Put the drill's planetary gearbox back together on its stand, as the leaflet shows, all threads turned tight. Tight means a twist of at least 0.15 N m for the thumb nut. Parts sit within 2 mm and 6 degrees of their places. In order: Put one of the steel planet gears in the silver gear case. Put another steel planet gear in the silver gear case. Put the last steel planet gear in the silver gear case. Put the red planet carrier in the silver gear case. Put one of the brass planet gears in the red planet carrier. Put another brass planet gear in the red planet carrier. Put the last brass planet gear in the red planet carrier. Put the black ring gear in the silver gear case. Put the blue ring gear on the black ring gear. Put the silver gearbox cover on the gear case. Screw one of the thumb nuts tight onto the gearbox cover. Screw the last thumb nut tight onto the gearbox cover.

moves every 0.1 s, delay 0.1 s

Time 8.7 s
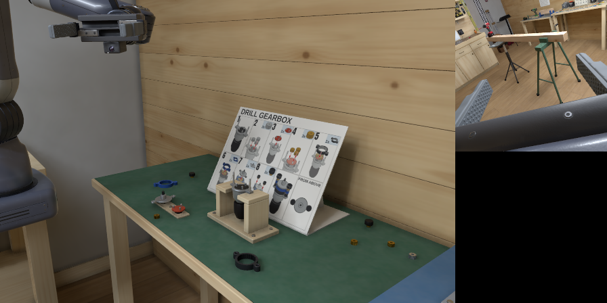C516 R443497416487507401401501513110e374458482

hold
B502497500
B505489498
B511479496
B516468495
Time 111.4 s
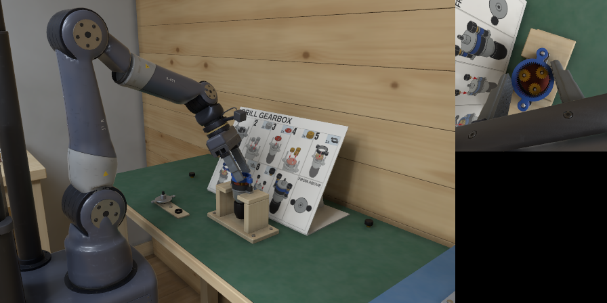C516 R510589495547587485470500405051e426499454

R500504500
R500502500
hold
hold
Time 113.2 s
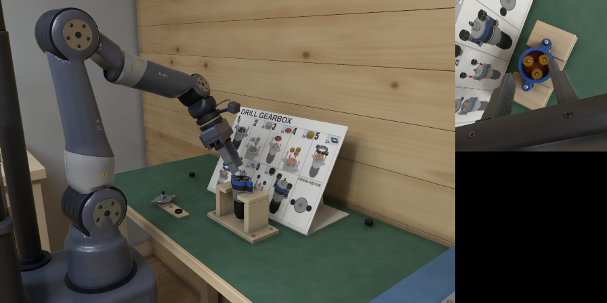C516 R504583498549587490480500402040e422499450

R466502521500483500500
R467506521500482500500
R467507521501482501500
R468508521501482501500
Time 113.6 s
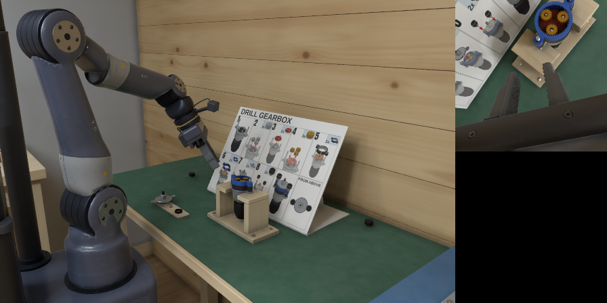C516 R488585509550586504509500400032e417500441

R468508520500483500500
R468509520500482500500
R469510519500482501500
R469511519500482501500
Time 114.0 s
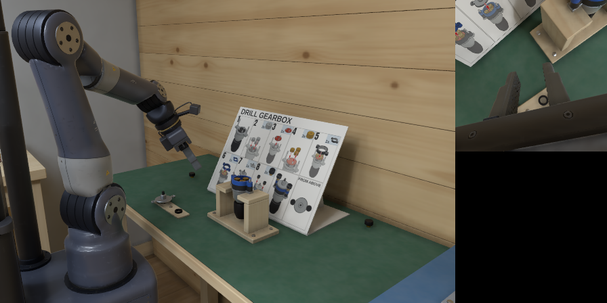C516 R474589518547586517535499406032e418500438

R469511519501482501500
R469512519501482501500
R469514518500483501500
R470518518500483500500
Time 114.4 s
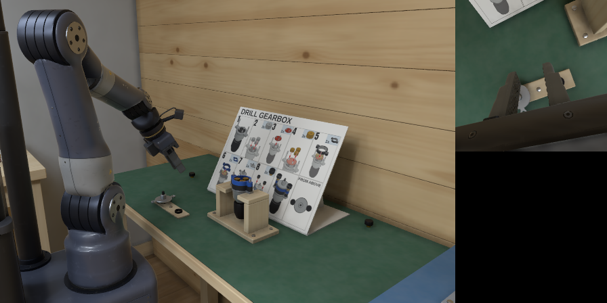C516 R460594526541587529558500418032e422500438

R472521517500483500500
R478522513500487501500
R485523509500490501500
R492517505
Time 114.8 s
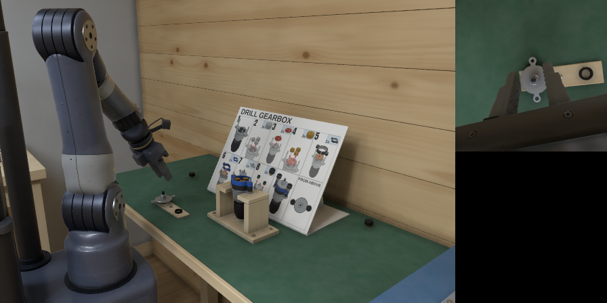C516 R451604532534587536573500432032e424499446

R496511501501498500500
R499505499
R500501499500499501500
R501500500
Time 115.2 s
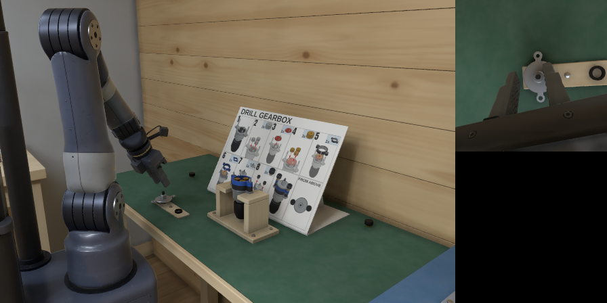C516 R449607532534586538575500433032e424499449

hold
hold
R501503499500501500500
R502507498
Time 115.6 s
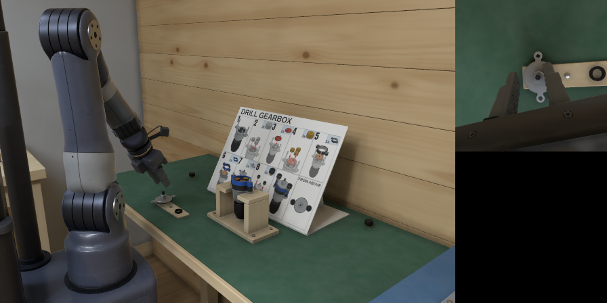C516 R450608532533587537575500433032e424499450

R503512498
R503516498500501500500
R502516499
R501514499
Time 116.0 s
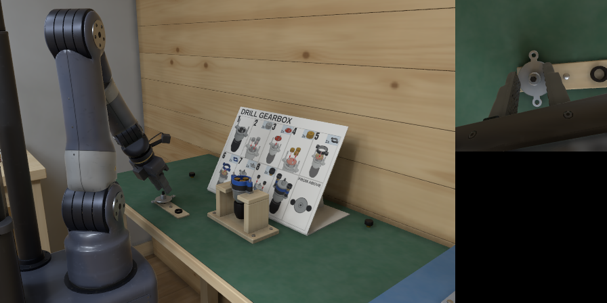C516 R451614532533587537574500433032e425499456

R500510499
R500505500
hold
hold
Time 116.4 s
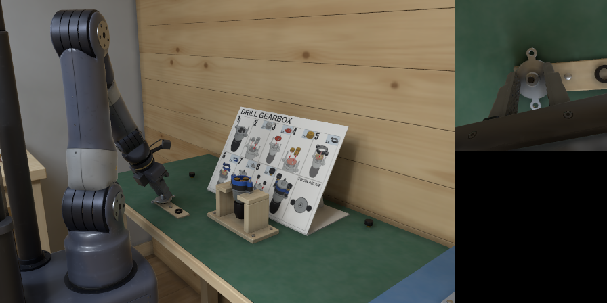C516 R451617532533587537574500433032e425499459

R500500499500500500468
hold
hold
hold
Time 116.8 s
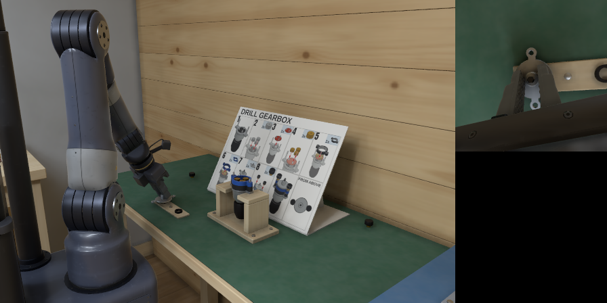C516 R451617532534587537574500433017e425499459

hold
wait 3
R501496500
R501492500
R503485498500502500500
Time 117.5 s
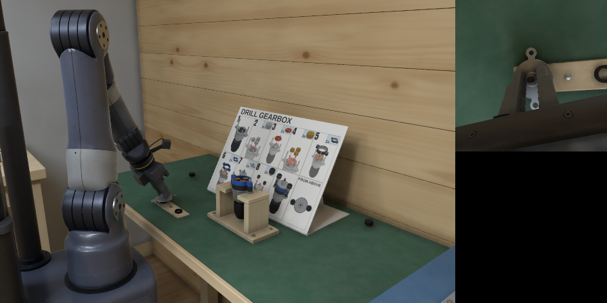C516 R451616532533587537574500433016e425499459

R506479496500505500500
R511475493500510500500
R516473491500514500500
R521474488500517499500
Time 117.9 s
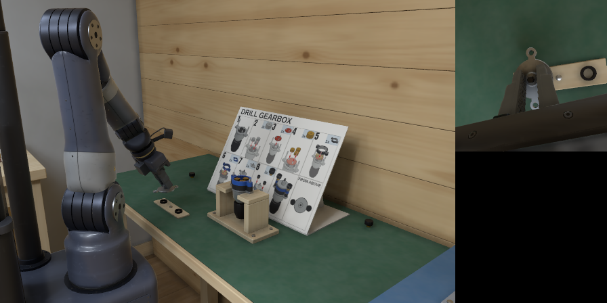C516 R455605529538587532564500423016e424499447

R523477486500519499500
R524479485500519500500
R524481485500518500500
R524482485500519499500
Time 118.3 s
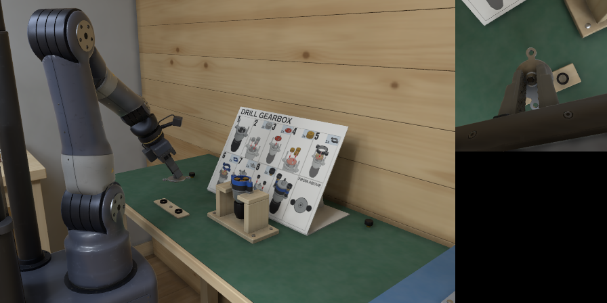C516 R465596523545587520540500409016e422500442

R524483485500519499500
R524483485500518500500
R524484485500518500500
R525484484500519500500
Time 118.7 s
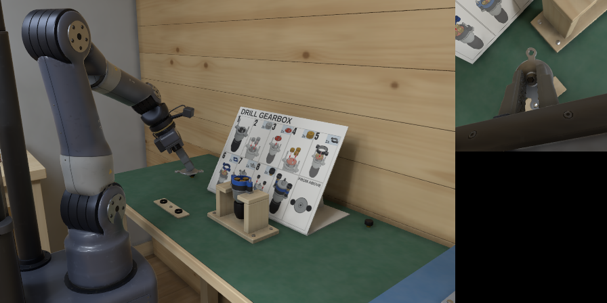C516 R475588516549587507513501401016e420500442

R524485484499519499500
R524486484499518499500
R525486484500518500500
R525486484500519500500
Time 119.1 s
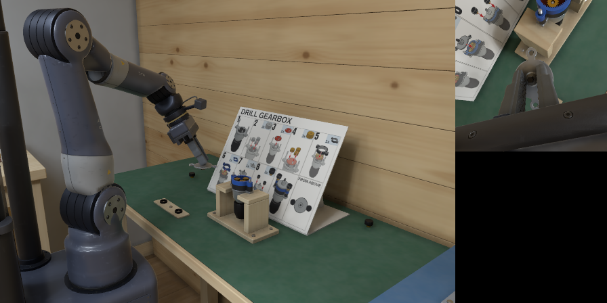C516 R485583510550587494488500401016e420499444

R525487484500519500500
R525488483500518499500
R526489482500518499500
R526491483499518500500
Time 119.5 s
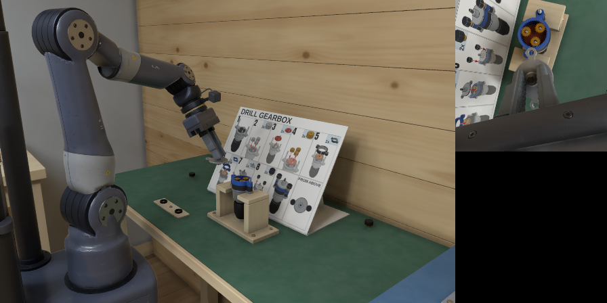C516 R497577502545587480458501409016e422499450

R526493483499519500500
R524500484500518500500
R520507486500515500500
R514514490500510499500
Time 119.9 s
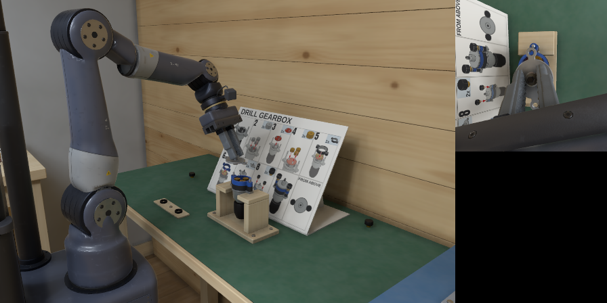C516 R506576496539587469438500422016e427499456

R507518495500505499500
R502515498
R500509499
R500504499500500500500
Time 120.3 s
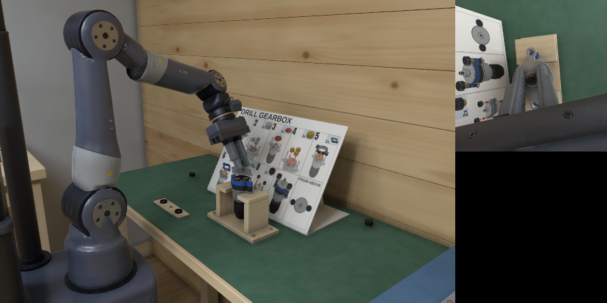C516 R509583494537587466432500427016e432499460

hold
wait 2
R500500500
R500502499
R500503499
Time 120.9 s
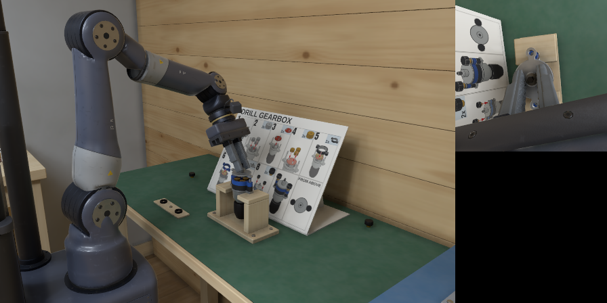C516 R509584494537587466432500427016e432499460

R500504499
R500505500
R500506500
R500505500
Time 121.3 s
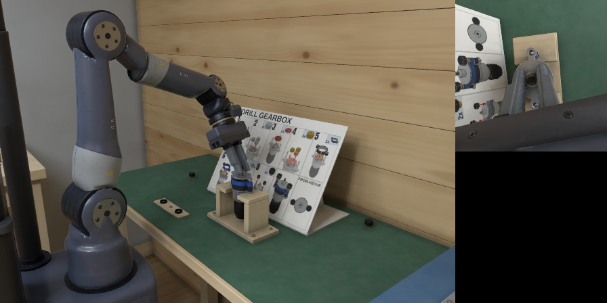C516 R509586494537587466432500427016e433499461

R500503499
hold
hold
hold
R500500500500500500510
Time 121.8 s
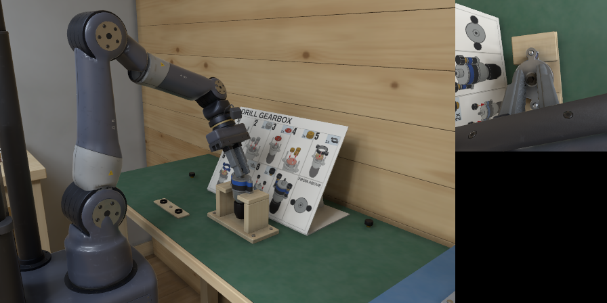C516 R509587494537587466432500427016e433500461

R500500500500500500508
hold
hold
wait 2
R500495499
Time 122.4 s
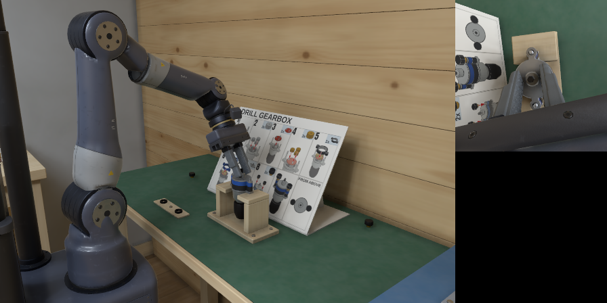C516 R509587494537587466432500427024e433500461

R500490500
R498483503500498501500
R497479508501496501511
R493482517502492502500
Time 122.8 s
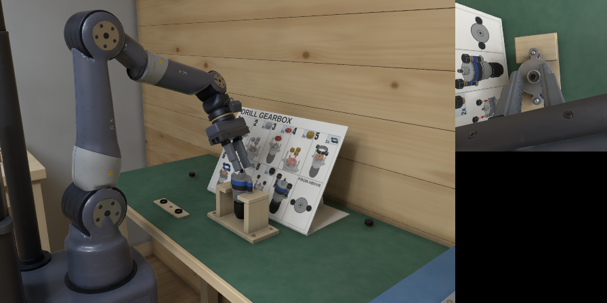C516 R509580496537587468434500425029e431499459

R489489526502487503500
R487497533503484504500
R485503537503483505500
R483507538503483505500
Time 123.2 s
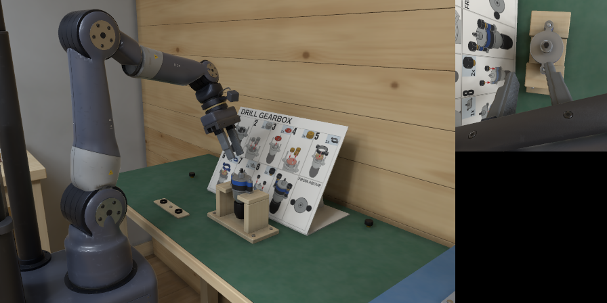C516 R503578510538590479453500412035e430499460

R483509538503483505500
R482511540503482506500
R483512540502483506500
R482513541501483506500
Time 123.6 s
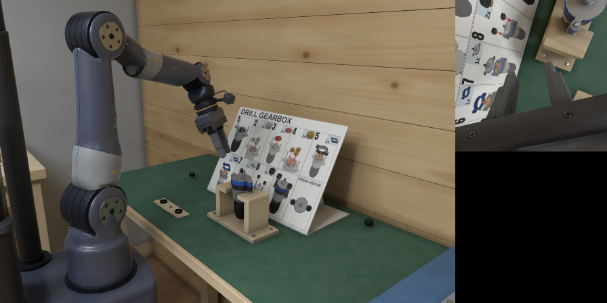C516 R496582525535593491474500403035e431500463

R481513541501483506500
R480514542501483507500
R480515542501483507500
R479516544501483507500
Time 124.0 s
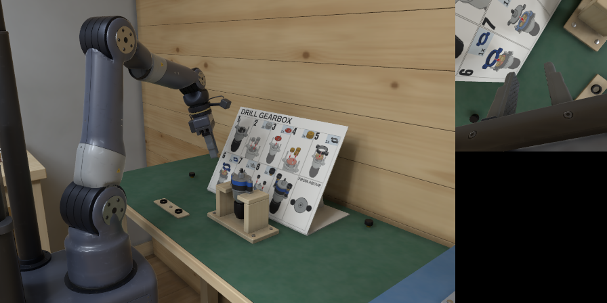C516 R487589546526597500503499400035e436502476

R479517545500483507500
R479518545499483507500
R478518544499484507500
R478519544499484507500
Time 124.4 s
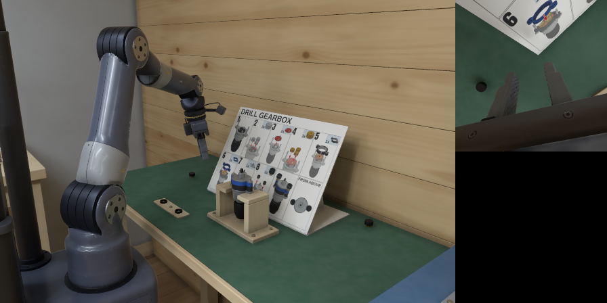C516 R479596563517599503525499403035e439506487

R478520544498484507500
R479521542498486507500
R481522538498487507500
R484523532498489505500
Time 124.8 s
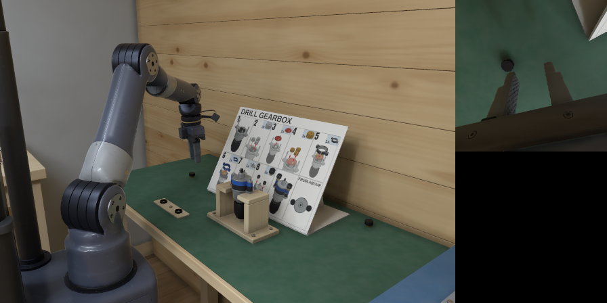C516 R468607585504600502549500413035e442519508

R489521523498492504500
R493516512499495502500
R497510504500498501500
R499504501
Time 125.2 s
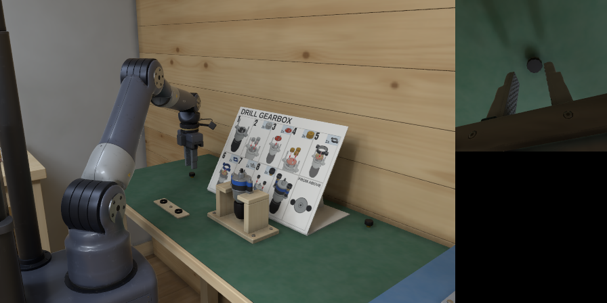C516 R465614592500600499556499417035e443526516

hold
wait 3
R500499498
R500498498
R500498498
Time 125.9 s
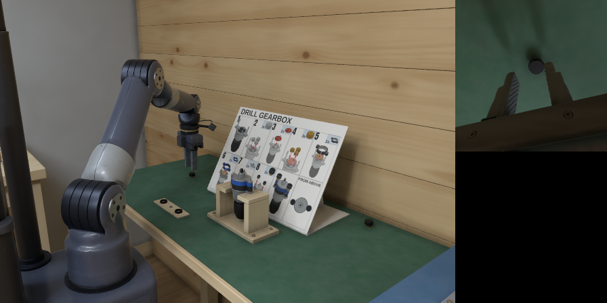C516 R465615592500600500556500417035e443526516

hold
hold
R501502497
R502506495
